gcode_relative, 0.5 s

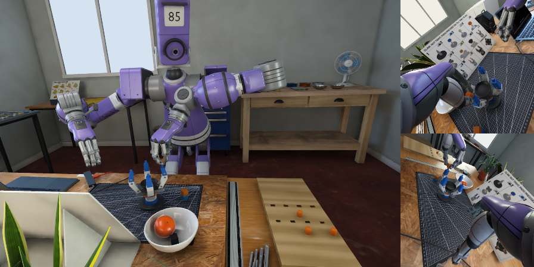R 416 -258 171, 0 -1 -100, 70 71 -1, 96, tips 15 -12 123, 21 106 124, 4 106 125, -13 107 122. L 445 14 175, 3 -7 -100, -87 49 -6, 7, tips 14 -35 124, 24 -57 125, 6 -57 125, -10 -43 56. Base. Camera 1081 223 479, -94 -11 -32, -11 99 -4

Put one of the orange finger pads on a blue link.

T2 G91 G1 X1.0 Y-0.2 Z-8.1 A0.9 B1.1 C0.1 S0.0
